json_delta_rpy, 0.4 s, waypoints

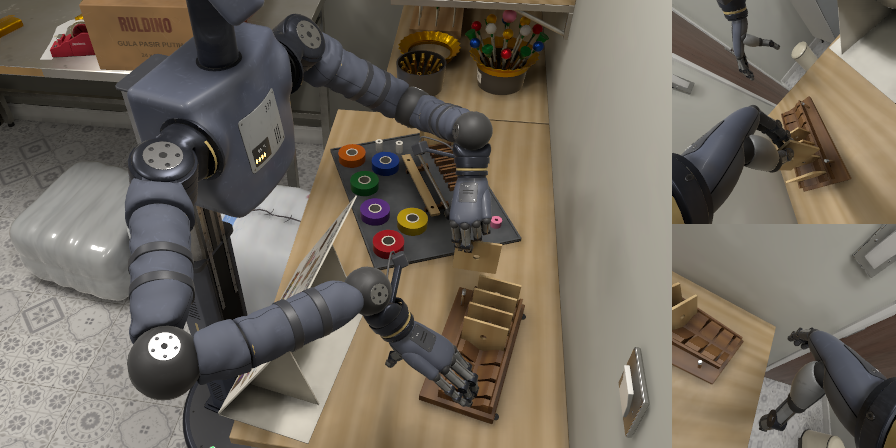R 539 -226 212, 0 0 -100, 100 5 0, 96, tips 15 -23 117, 21 117 118, 4 118 119, -12 118 115, -28 114 95. L 503 83 226, 17 3 -99, -17 99 0, 0, tips 15 -38 124, 24 -54 125, 6 -53 125, -10 -42 56, -22 -41 51. Base. Camera 698 -834 1170, -33 64 -69, 90 43 -4

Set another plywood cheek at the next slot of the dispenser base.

{"right": {"position": {"x": 0.0, "y": 0.0, "z": -0.1}, "rotation": {"roll": 0.1, "pitch": 0.0, "yaw": 0.0}, "thumb": {"thumb_x": 0.0, "thumb_y": -0.2, "thumb_z": -0.1}, "index": {"index_x": 0.0, "index_y": -0.9, "index_z": 0.0}, "middle": {"middle_x": 0.0, "middle_y": 0.0, "middle_z": -0.1}, "little": {"little_x": -0.9, "little_y": 1.0, "little_z": -1.0}}, "left": {"position": {"x": 43.8, "y": -96.5, "z": -13.8}, "rotation": {"roll": -0.1, "pitch": -0.1, "yaw": -5.8}, "thumb": {"thumb_x": 1.2, "thumb_y": -13.8, "thumb_z": -4.8}, "index": {"index_x": -1.3, "index_y": 5.7, "index_z": -2.3}, "middle": {"middle_x": -0.4, "middle_y": 7.2, "middle_z": -3.5}, "ring": {"ring_x": 0.2, "ring_y": 0.1, "ring_z": 0.0}, "little": {"little_x": 0.6, "little_y": 0.4, "little_z": 0.8}}}
